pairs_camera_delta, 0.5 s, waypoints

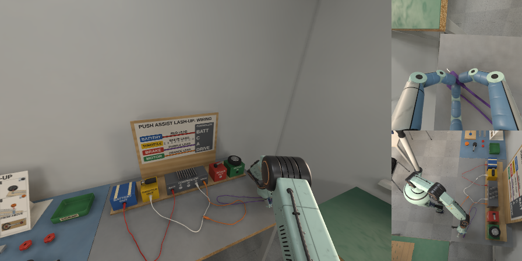R 456 427 788, 51 79 33, -86 44 28, 9, tips 0 -11 130, 12 6 133, -12 6 132. Base. Head -19 23. Camera 739, 0 -92 -39

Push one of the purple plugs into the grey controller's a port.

position x=-91 y=-62 z=-2 rotation rx=+5.2 ry=-19.7 rz=-2.7 grip=-9 thumb thumb_x=+0 thumb_y=+2 thumb_z=-1 index index_x=-11 index_y=-3 index_z=-8 middle middle_x=+11 middle_y=-2 middle_z=-7 | base forward=+0 left=+0 turn_left=+0.0 | head pan=-0.1 tilt=-0.1
